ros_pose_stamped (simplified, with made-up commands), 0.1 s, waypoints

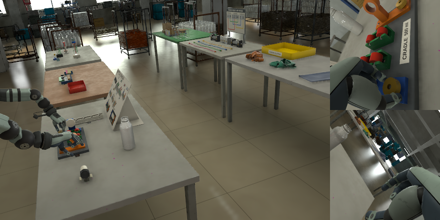R 517 -162 231, 47 5 -88, 85 27 46, 28, tips 12 11 104, 13 67 105, 6 36 62, -8 34 55. L 424 474 38, 1 0 -100, -70 72 0, 12, tips 16 -22 104, 12 -57 105, 5 -37 55, -8 -34 50. Base. Camera 569 -1231 794, 27 88 -40, 94 -34 -10
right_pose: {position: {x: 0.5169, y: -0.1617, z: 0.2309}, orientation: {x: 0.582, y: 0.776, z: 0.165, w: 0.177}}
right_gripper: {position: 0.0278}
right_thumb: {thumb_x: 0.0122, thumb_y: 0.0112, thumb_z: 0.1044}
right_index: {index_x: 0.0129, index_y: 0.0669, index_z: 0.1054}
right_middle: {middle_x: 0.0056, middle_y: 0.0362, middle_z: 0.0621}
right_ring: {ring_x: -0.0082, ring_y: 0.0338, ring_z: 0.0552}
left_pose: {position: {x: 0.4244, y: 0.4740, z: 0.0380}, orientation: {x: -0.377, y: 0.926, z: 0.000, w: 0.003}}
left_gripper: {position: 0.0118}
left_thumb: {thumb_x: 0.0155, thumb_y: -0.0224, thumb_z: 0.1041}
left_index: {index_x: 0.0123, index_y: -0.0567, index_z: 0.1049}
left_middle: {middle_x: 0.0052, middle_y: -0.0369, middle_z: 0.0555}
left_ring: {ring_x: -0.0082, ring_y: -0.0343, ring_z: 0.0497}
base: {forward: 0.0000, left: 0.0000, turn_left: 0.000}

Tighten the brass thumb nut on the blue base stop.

right_pose: {position: {x: 0.5174, y: -0.1616, z: 0.2305}, orientation: {x: 0.583, y: 0.776, z: 0.164, w: 0.175}}
right_gripper: {position: 0.0286}
right_thumb: {thumb_x: 0.0120, thumb_y: 0.0102, thumb_z: 0.1047}
right_index: {index_x: 0.0128, index_y: 0.0672, index_z: 0.1054}
right_middle: {middle_x: 0.0056, middle_y: 0.0362, middle_z: 0.0619}
right_ring: {ring_x: -0.0084, ring_y: 0.0340, ring_z: 0.0542}
left_pose: {position: {x: 0.4206, y: 0.4692, z: 0.0380}, orientation: {x: -0.318, y: 0.948, z: 0.002, w: -0.003}}
left_gripper: {position: 0.0002}
left_thumb: {thumb_x: 0.0175, thumb_y: -0.0595, thumb_z: 0.0852}
left_index: {index_x: 0.0203, index_y: -0.0200, index_z: 0.0846}
left_middle: {middle_x: 0.0052, middle_y: -0.0369, middle_z: 0.0543}
left_ring: {ring_x: -0.0082, ring_y: -0.0347, ring_z: 0.0475}
base: {forward: -0.0002, left: -0.0002, turn_left: 0.000}
